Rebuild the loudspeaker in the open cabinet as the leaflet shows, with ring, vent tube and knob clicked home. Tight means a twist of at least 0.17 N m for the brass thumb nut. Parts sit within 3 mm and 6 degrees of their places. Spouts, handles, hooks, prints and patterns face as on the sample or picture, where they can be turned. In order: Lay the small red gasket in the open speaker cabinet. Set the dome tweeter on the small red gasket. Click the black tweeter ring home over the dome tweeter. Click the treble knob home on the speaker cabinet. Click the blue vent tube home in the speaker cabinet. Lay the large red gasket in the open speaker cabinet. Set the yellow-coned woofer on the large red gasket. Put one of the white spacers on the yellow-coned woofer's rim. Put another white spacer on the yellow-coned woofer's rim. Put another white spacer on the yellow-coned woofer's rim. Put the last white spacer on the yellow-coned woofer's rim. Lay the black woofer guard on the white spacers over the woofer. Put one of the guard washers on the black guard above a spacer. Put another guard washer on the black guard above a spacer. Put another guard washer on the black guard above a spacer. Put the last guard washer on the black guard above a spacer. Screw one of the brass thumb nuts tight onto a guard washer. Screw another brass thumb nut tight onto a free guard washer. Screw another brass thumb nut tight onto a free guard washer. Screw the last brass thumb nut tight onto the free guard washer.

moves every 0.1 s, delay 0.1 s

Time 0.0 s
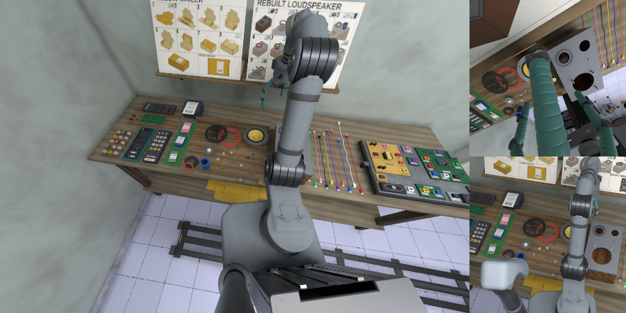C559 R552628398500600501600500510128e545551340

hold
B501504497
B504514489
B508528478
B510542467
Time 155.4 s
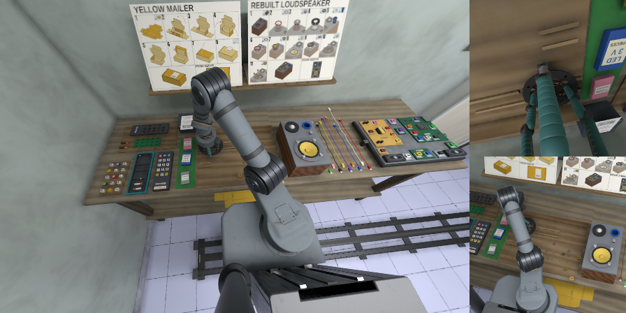C559 R466695380498598520419510443080e486571345

R499500511
R498500513501500500500
R499498512502500500500
R499495510504500501500
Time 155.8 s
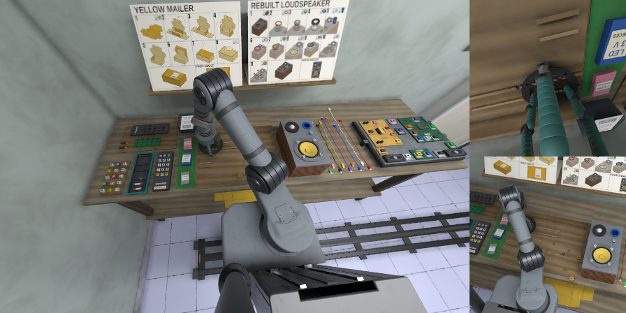C559 R466695384498598520418510443080e487572346

R500489505508500501500
R500484503511500501500
R500481501513500501500
R500481502514500501500
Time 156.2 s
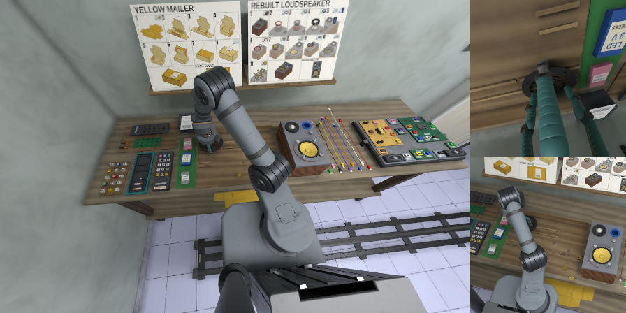C559 R466689385497594535418518445081e490569341

R501482503516500501500
R501482503518501502500
R499482503518500502500
R499481503518500502500
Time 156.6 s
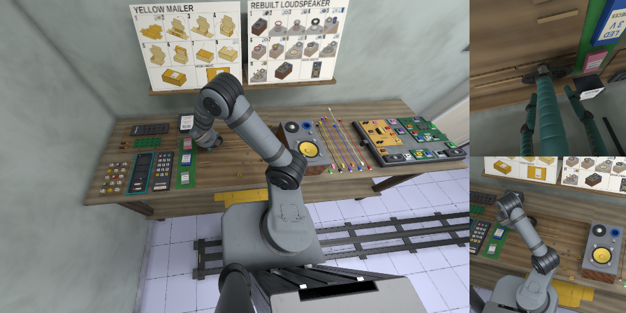C559 R465681386495582557418529451080e494569331

R499485503515500501500
R499490502511500501500
R499495502506500501500
R500498501502500500500
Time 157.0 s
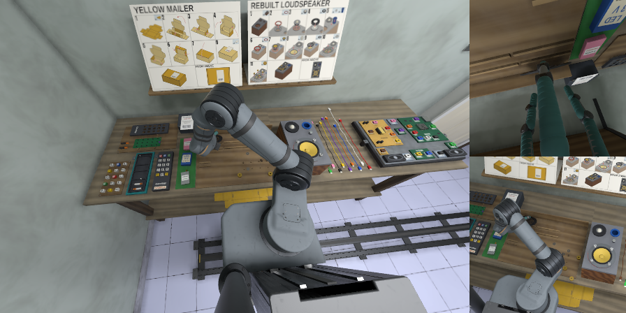C559 R465676387494571570417535457080e495571326

hold
R500500500500500500460
R500500500500500500460
R500500500500500500460
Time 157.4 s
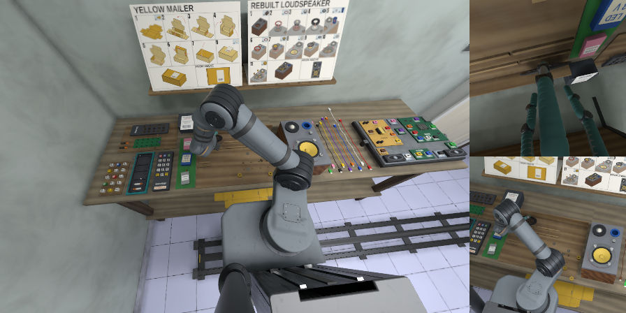C559 R465676387494571570417535457075e494571325

R500500500500500500460
R500500500500500500460
R500500500500500500460
R500500500500500500460
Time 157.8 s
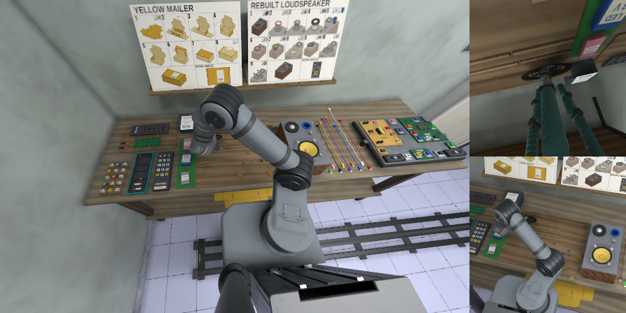C559 R465676387494571570417536457037e494571325

R500500500500500500463
hold
hold
hold
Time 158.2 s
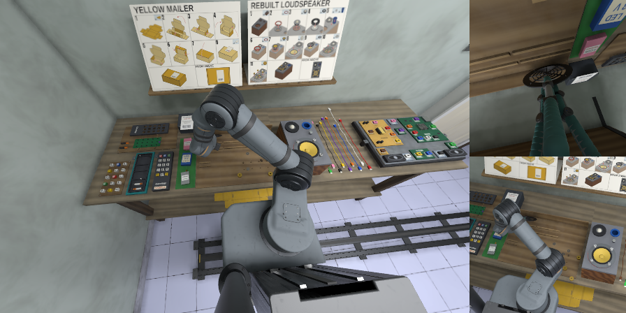C559 R465676387494571570417536457009e494571325

hold
R500501500
hold
hold
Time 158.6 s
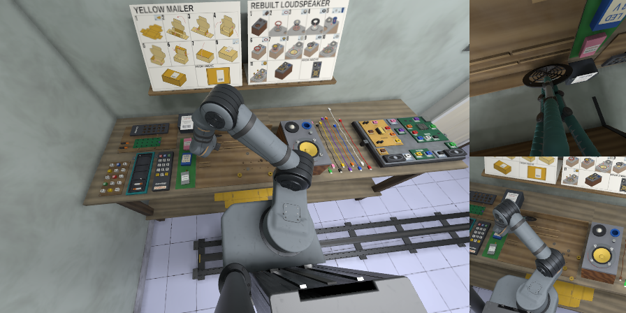C559 R465676387494570571417536457007e494571325

hold
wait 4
R500495498
R501488494
R503479491500501500500e512483490
